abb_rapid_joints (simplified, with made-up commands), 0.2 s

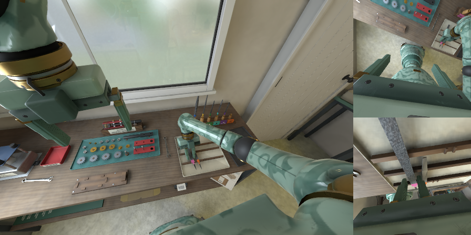R joints 46 21 -53 68 110 -136 87, 407 -189 723, -51 0 -86, -1 -100 1, 26. L joints 145 29 -105 120 158 -95 111, 339 86 1156, 1 -1 -100, 0 -100 1, 110. Torso joints 314. Base. Camera 152 -24 1350, 65 -21 -73, -30 -95 0
T_ROB_R: MoveAbsJ [45.7,20.7,-52.6,67.6,110.0,-136.3,87.3], v10, fine, tool0;
T_ROB_R: g_MoveTo 25.6;
T_ROB_L: MoveAbsJ [144.5,29.0,-104.9,119.7,158.3,-95.3,110.7], v10, fine, tool0;
T_ROB_L: g_MoveTo 110.0;
Set_torso [313.9];
Set_base [0.0,0.0,0.0];

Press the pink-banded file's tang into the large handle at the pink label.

T_ROB_R: MoveAbsJ [45.6,20.7,-52.6,67.6,109.9,-136.2,87.3], v10, fine, tool0;
T_ROB_R: g_MoveTo 0.0;
